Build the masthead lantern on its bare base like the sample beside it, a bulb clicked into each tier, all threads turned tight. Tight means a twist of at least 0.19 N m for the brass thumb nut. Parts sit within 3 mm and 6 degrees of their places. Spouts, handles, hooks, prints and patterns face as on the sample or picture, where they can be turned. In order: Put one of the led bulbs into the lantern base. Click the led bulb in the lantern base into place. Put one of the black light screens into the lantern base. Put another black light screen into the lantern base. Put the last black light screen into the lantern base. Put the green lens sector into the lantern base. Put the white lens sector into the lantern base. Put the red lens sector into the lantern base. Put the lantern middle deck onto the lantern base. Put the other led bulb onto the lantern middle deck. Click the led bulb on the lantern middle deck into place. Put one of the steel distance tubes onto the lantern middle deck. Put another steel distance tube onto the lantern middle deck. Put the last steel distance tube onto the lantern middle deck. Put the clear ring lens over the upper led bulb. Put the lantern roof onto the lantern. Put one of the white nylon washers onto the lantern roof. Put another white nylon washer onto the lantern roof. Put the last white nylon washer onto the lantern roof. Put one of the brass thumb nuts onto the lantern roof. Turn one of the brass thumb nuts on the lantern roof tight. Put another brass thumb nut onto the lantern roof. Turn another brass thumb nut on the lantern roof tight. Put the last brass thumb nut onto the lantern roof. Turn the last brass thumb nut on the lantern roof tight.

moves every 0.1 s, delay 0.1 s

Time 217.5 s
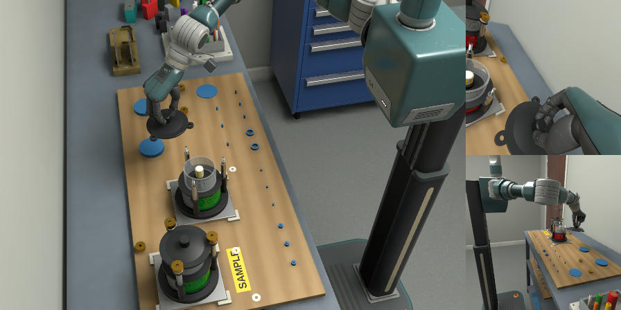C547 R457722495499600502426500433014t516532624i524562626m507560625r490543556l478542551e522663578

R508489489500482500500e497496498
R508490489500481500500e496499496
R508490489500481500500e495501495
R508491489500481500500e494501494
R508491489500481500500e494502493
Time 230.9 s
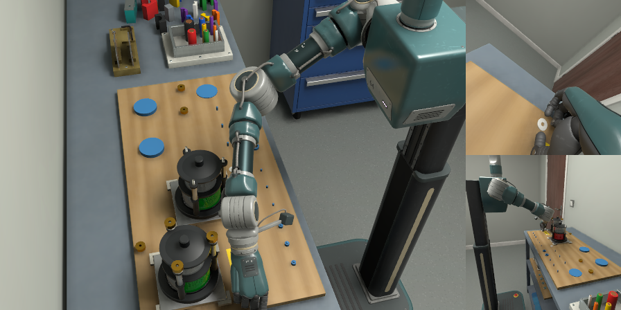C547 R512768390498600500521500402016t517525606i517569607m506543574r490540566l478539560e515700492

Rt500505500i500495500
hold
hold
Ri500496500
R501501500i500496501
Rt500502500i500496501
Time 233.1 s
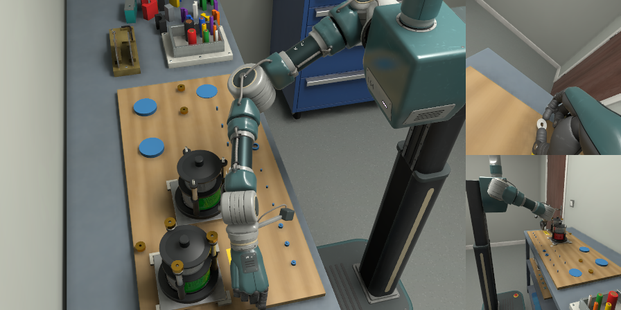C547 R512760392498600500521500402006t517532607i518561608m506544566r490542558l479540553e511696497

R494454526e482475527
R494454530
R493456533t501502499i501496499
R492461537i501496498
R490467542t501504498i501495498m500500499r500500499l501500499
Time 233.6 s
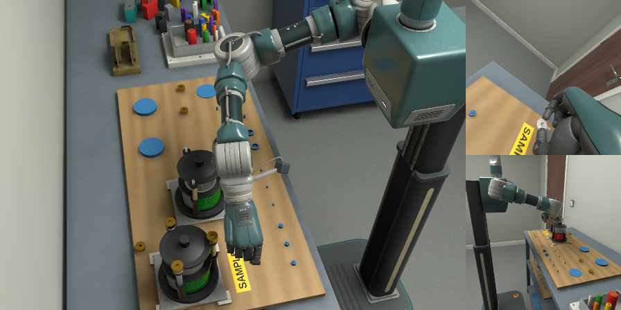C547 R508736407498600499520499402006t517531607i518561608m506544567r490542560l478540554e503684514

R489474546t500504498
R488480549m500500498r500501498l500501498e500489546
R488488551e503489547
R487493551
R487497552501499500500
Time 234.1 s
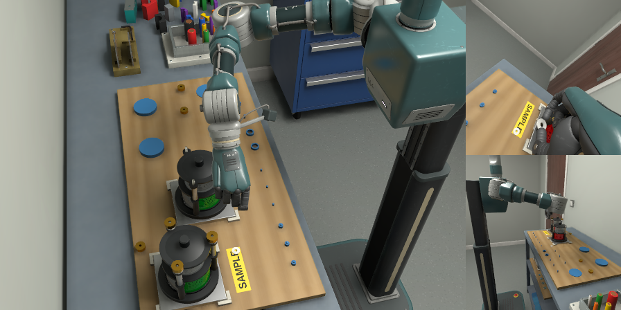C547 R501725433498600499520499402006t518531607i518561608m506544565r490542558l478541552e504678540

R487499552
R488500549
R490500544
R493503532t500502499i501496499l501500501
R496505519m500500501r500499501l501499501
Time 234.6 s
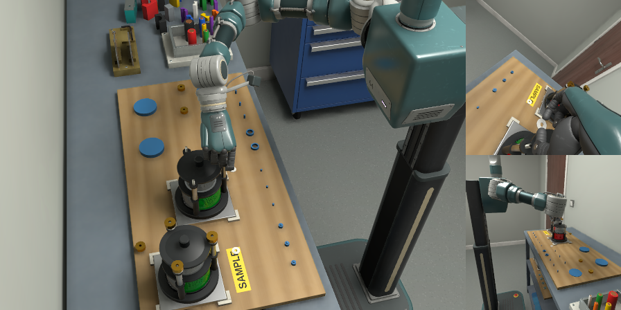C547 R494725459498600499521500402006t518531607i518561608m506544565r490543558l478541552e512678561

R499504508m500500502r500499502l501499502
hold
R501500499
hold
hold
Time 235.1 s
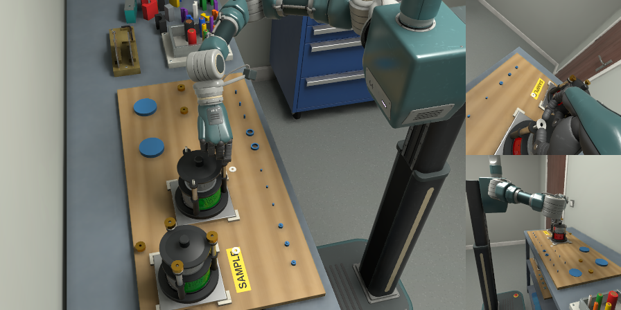C547 R493726463498600500521500402006t518531607i519561609m506544567r490542560l479540554e513679563

hold
hold
R502500498e499497499
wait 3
R501501499
R501502498
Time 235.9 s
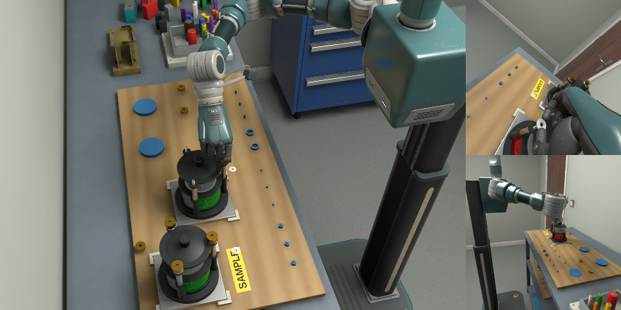C547 R493726463498600500521500402006t518531607i519561609m506544567r490542560l479540554e512678562

R501503498
R501503499
hold
hold
hold
R501501499499501500500
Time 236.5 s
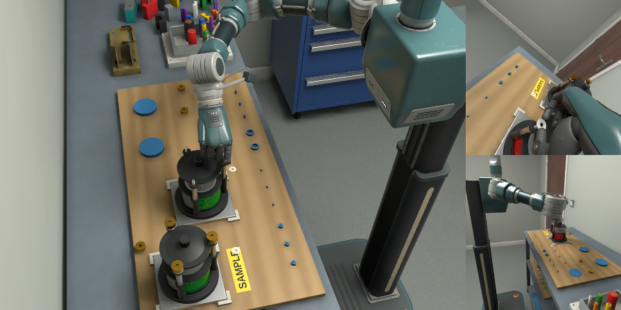C547 R493728462498600500521500402006t518531607i519561609m506544567r490542560l479540554e512678562

R502503499498501500500
R502504499498500501500
R501504499
R501505499
R502505499
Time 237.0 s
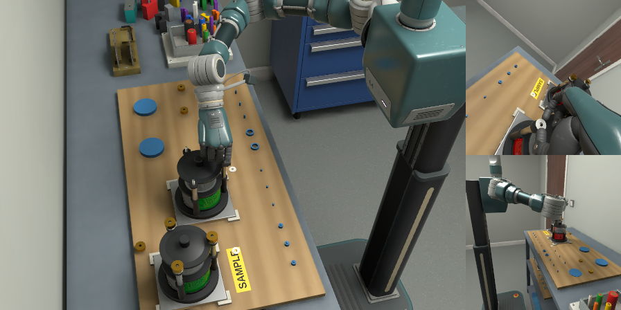C547 R493730462498600498520498402006t518531607i519561609m506544567r490542560l479540554e513680563

R502504499
R502504500
R501505499
R501505499
R501503499
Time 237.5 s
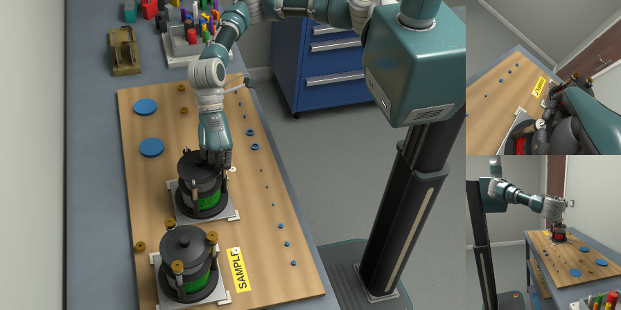C547 R493733462498600498520498402006t518531607i519561609m506544567r490542560l479540554e514681563

hold
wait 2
R501500499
R500500500500503500500
R500500500500505500500
R501500500500504500500
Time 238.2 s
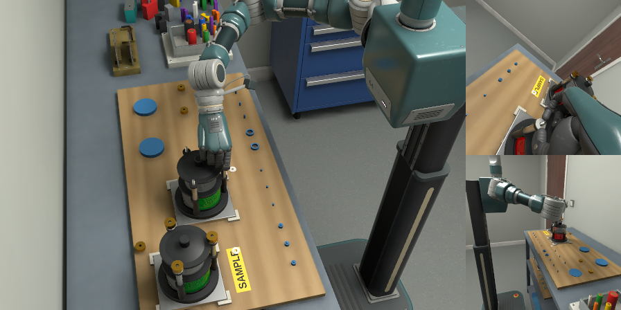C547 R493733463498600498517498401006t518531607i519560609m506544567r490542560l479540554e514681563

hold
hold
hold
R502500498
R502500498500503500500
R501500499500505500500
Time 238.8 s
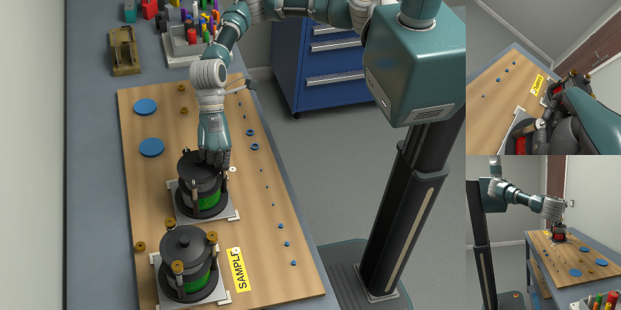C547 R493733462498600497514498401006t518531607i519560608m506544567r490542560l479540554e514681564

R501500499500504500500
hold
hold
Rt500502499i500497498
Rt500501500i500499500
Rt500499500i500501500
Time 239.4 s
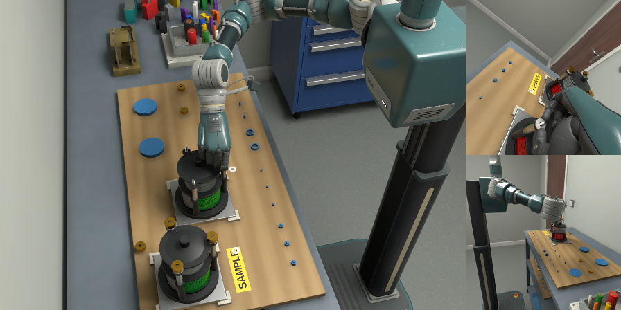C547 R493733462498600497510498401006t518531607i519560608m506544567r490542560l479540554e514681564

Rt500498500i500502500
Rt500497500i500503500
Rt500497500i500503500
Rt500496500i500503500
hold
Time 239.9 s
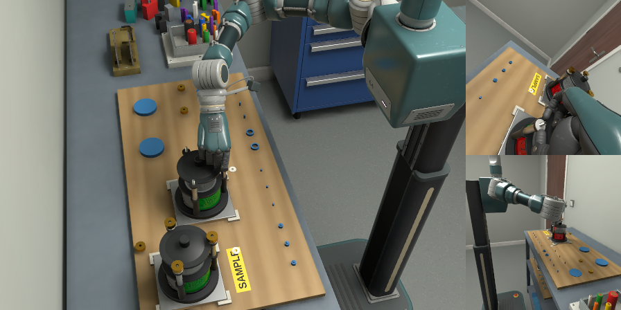C547 R493733462498600497510498401011t518528607i518563608m506544567r490542560l479540554e514681564

R501498500t499500500i500502500m500500502r500500502l500500502
R501492499t500502500i499501500m500500505
R502484498i499501499m500500505
R503472493501501500500m500500505r500500502l500500502
R504467486501502500500r500500502e491484491
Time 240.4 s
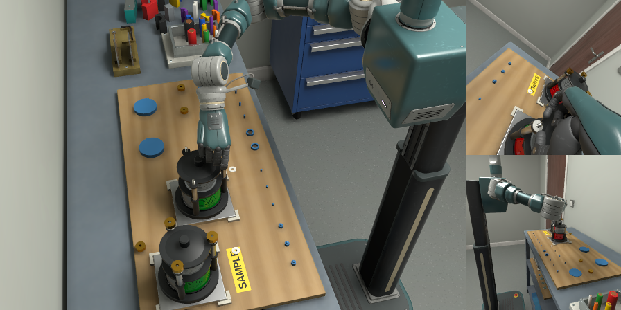C547 R493728462498600498510498401012t517528607i518566608m506544572r490542562l478540556e513679563

R507485471500505500500r500500502l500500502e487492479
R509511459501507500500r500500502e485505469
R510528454501508499500e486514463
R510534455501508500500r500499501l501499501
R510536457500507500500r500499501
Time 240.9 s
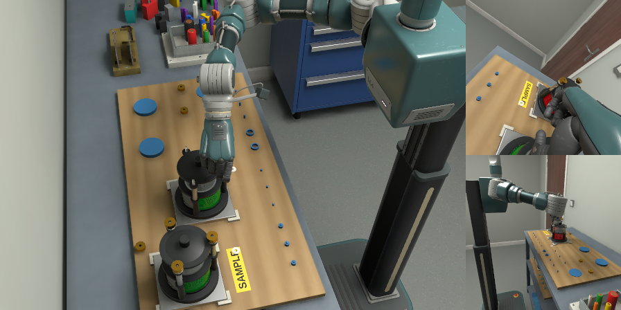C547 R496729444499600499499499400012t517528607i517566608m506544574r490542565l478540558e506681547

R511537459500507500500
R510540462500507500500r500499501
R508544466500506501500
R506545475500504501500
R505544484500503501500
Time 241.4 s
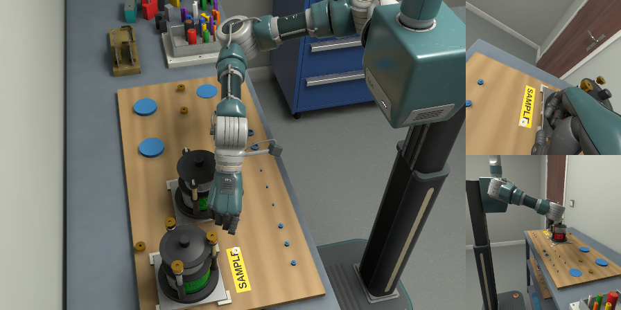C547 R500751424499600501488501401012t518528607i517566608m506544574r490540566l479539559e507694528

R503535492
R502523497e504509494
R501511500500500500500
hold
R501500499
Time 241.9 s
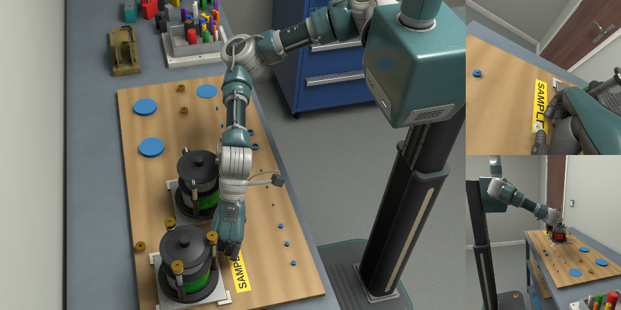C547 R501764421499600501486501401012t518528607i517566608m506544574r490540566l479539559e509699525

hold
R501501499t500497499i500502500
R501505500
R501509500
R501509500
R502507499
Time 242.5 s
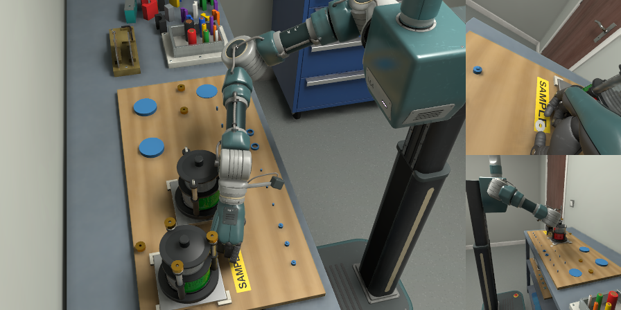C547 R501767421499600501486501401016t518526606i517568608m506544574r490540566l479539559e509701525

R502504499
hold
hold
Ri499501501
hold
R501501501
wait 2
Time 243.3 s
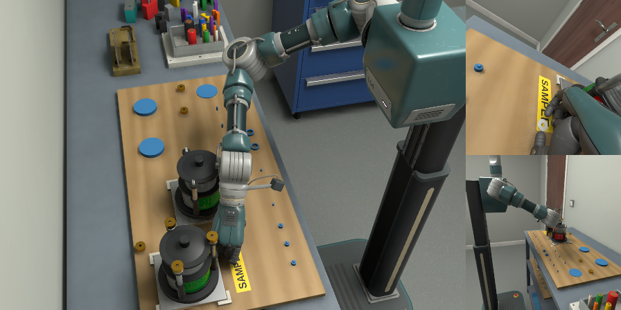C547 R501768422499600500486500401016t518525606i517568607m506544574r490540566l479539559e510701525

hold
Rt500504500i501495500
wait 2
Rt500503501i500496501
Ri500496501
Rt500502500
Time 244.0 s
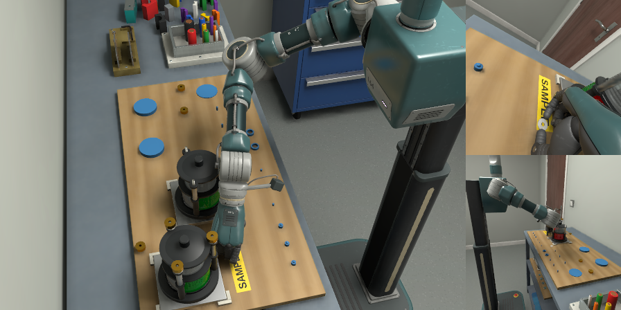C547 R501768422499600500486500401009t518530606i518563607m506544574r490540566l479539559e510701525

Rt500503500i501495500
R501501499t500501500i500499500
Rt500501499i500498499r500500499
R501501500t500503498i500497498m500500497r500500497l500500497
R501500500l501500497
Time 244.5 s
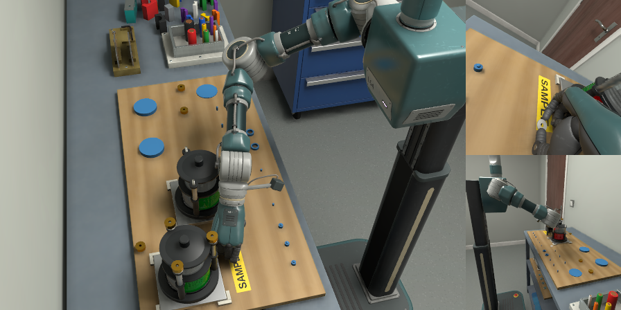C547 R501768422499600501486500401007t518531607i518561608m506544574r490540566l479539559e510701525

Rt500504498i501495498m500500497r500500497
Rm500500497r500500497l501501498
hold
Rt500502499i500496499m500500497r500500497l500500498
R501496499m500500497r500501498l500501498
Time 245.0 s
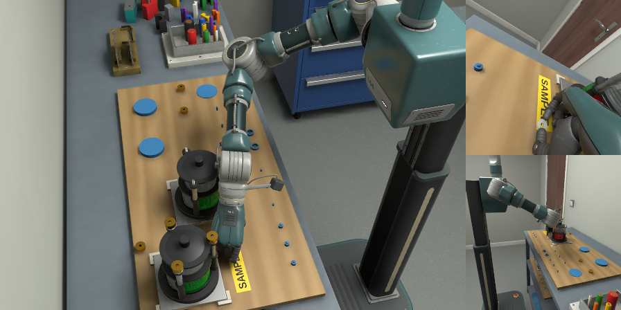C547 R501768422499600501486501401006t518531607i518561608m506544569r490540561l479540555e510701525

R501489499m500500499l500500499
R500477501500501501500
R499464504500502501500r500501501l500500501
R495455510500504500500
R491452518500507499500
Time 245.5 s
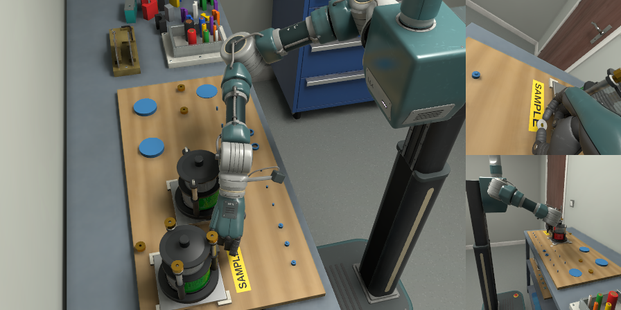C547 R500756423498600501484500401006t518531607i518561608m506544567r490541560l478540554e507695529

R486453525500510500500e494475525
R483456529500512500500e496475528
R481460532501513500500e499477530
R480463535501514500500i501496498r500500499e502479530
R479468537500515500500t500503498l500500499
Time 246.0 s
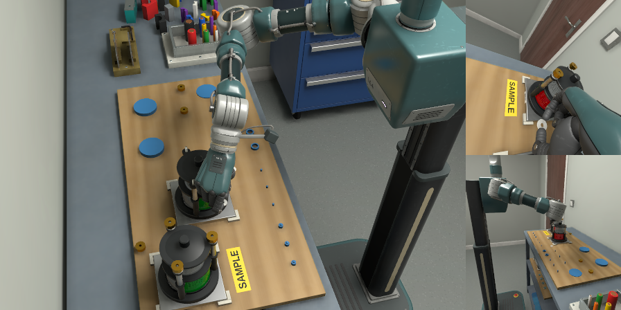C547 R491733438498600501464500407006t518531607i518561608m506544567r490541561l478540555e506683545

R478472540500516500500m500500499
R476479543501517500500t500502498
R474487545501518500500t500502499
R474496544500517500500m500500501l501500501
R476503541500516500500e515496527
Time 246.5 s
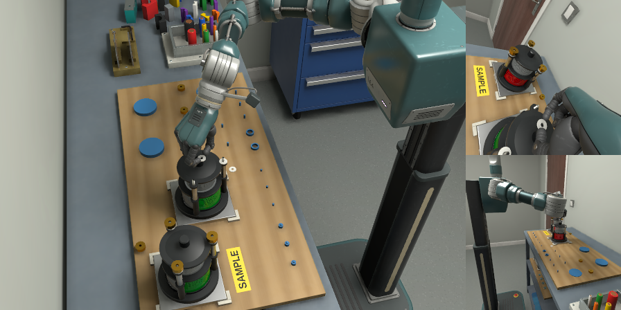C547 R478721461499600501437500422006t518531607i518561608m506544567r490541560l478540554e512678562

R482509531500513500500e512498520
R490513517501507500500
R497512505501503500500
R500506500
R502501499
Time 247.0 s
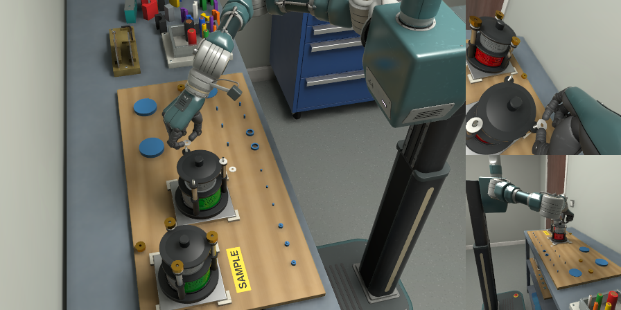C547 R471726473499600501425500433006t518531607i518561608m506544568r490541560l479540555e516678567

hold
hold
hold
hold
R501499498
hold
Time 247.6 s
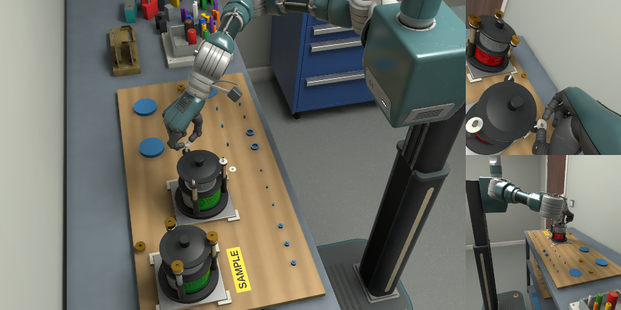C547 R471726473499600501426500433006t518531607i518561608m506544568r490541560l479540555e516678567

hold
hold
R501500499499500500500
R500502499
R500503499499500500500
R501502499
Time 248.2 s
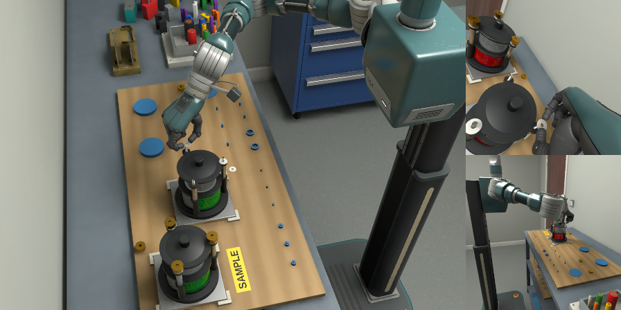C547 R470727473499600500426499433006t518531607i518561608m506544568r490541560l479540555e516678567

R501501499
hold
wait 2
R502501499
R501503499
R501504499499500500500
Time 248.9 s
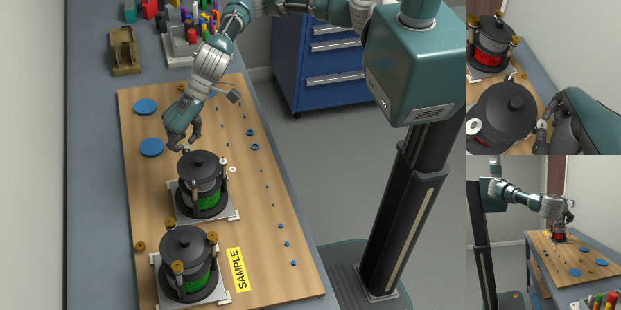C547 R470728472499600500426499433006t518531607i518561608m506544568r490541560l479540555e516679567

R501504499
R501504500
R502505500
R502505499
R501504499
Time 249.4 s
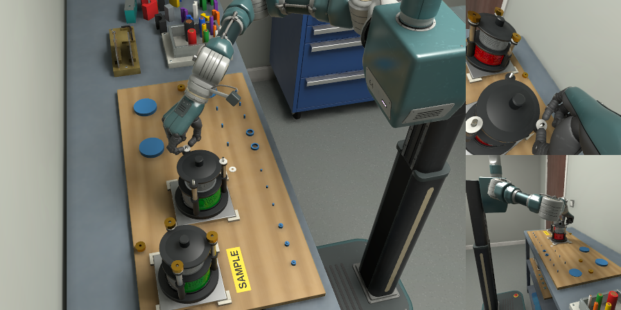C547 R470731473499600499426499433006t518531607i518561608m506544568r490541560l479540555e516680568

R501504499
R502504499
R502503499
hold
R501500499
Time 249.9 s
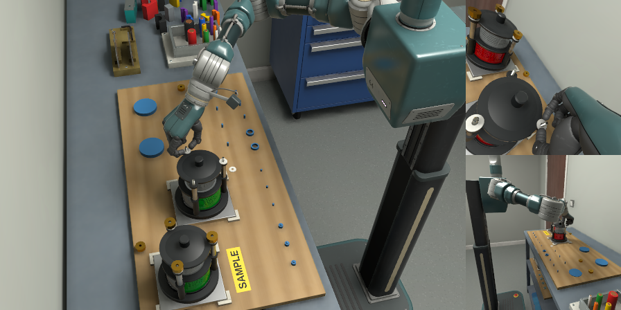C547 R470733473499600499426499433006t518531607i518561608m506544568r490541560l479540555e517681568

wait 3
R500499499
R500500499500503500500
R501500499500505500500
R501500499500504500500
hold
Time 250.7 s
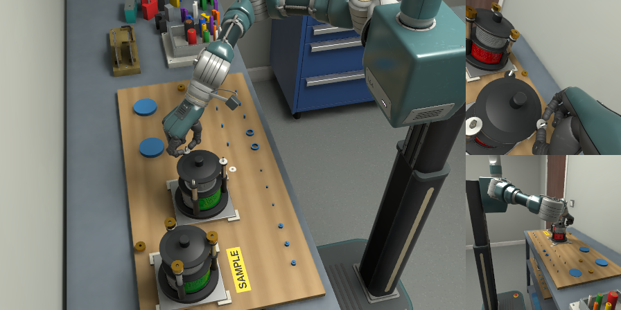C547 R470733473499600499423499436006t518531607i518561608m506544568r490541560l479540555e516682567

hold
Rt500501499i500497499
Ri500499500
Rt500499500i500501500
Rt500498500i500502500
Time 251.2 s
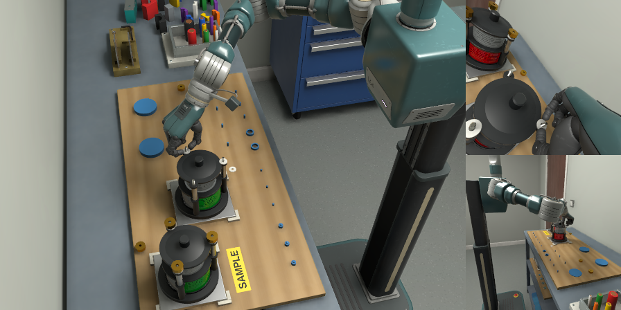C547 R470733473499600499422499437006t518531607i518561608m506544568r490541560l479540555e516682567

Rt500497500i500503500
Rt500496500i500504500
hold
Rt500499500m500500502r500500502l500500502
R502498500t500501500m500500504r500499504l500499503
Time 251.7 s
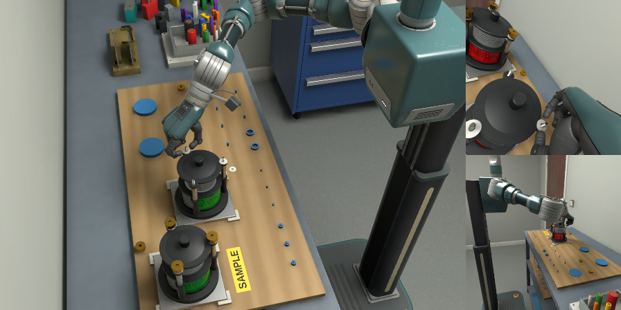C547 R470733472499600499422499437013t518527607i518565608m506544568r490541560l479540555e516682567

R502492499i499501500m500500505r500499505l500498503
R502485499m500500504r500499503l500499503
R505478501500504500500r500500502
R509475503500509500500
R513482505501513500500m500500501
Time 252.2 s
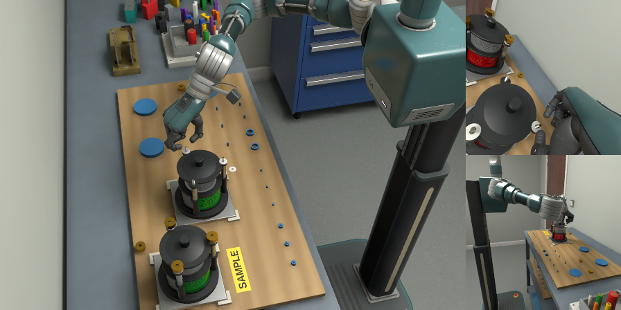C547 R472724473499600498418499442012t518528607i517566608m506544573r490540565l478539559e516679568

R516493507501516500500r500500501
R517500508501518500500e501500502
R518503508501519500500e500502500
R518504507501519500500e499505497
R518506507501519500500e499507497
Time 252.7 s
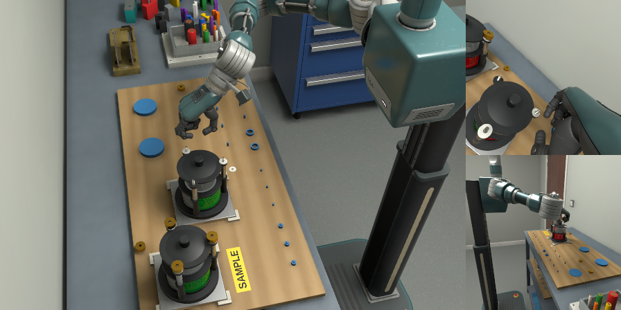C547 R480724478499600500404499471012t518528607i517566608m506544574r490540566l478539559e516680567

R517506508500518500500e499505495
R518507508500518500500e499508494
R518508507501518500500e498511492
R518510507501518499500e498511491
R517514507501519499500e498512491
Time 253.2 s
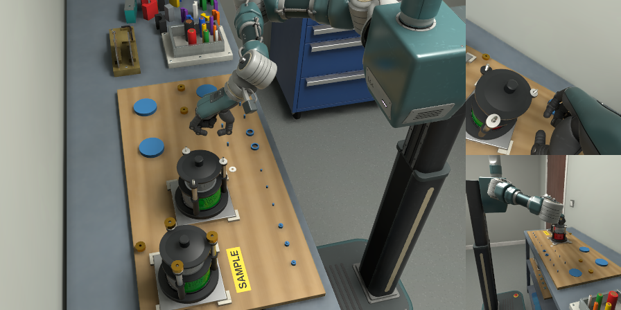C547 R489728482499600500400499505012t518528607i517566608m506544574r490540566l478539559e515685564

R518517508501519500500
R518524508501518500500
R517531507501518499500
R515541507501516499500
R513547505500514500500e510524495
